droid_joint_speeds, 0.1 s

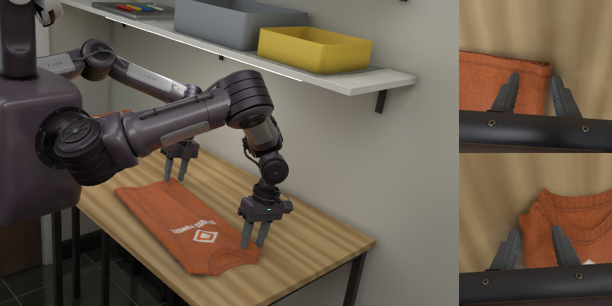R joints -59 145 30 89 -55 33 60, 501 -306 29, -15 4 -99, -96 21 16, 41. L joints 103 0 -135 51 -68 43 38, 593 103 30, -15 4 -99, 96 -22 -16, 41. Torso joints 649. Base. Camera -406 -981 722, 70 61 -37, 68 -72 10

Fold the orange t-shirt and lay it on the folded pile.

[0.06, -0.05, 0.00, 0.08, 0.01, -0.08, 0.02, 0.61, 0.05, 0.10, 0.10, 0.16, 0.03, -0.15, 0.07, 0.61, 0.001, 0.000, 0.000, 0.00]
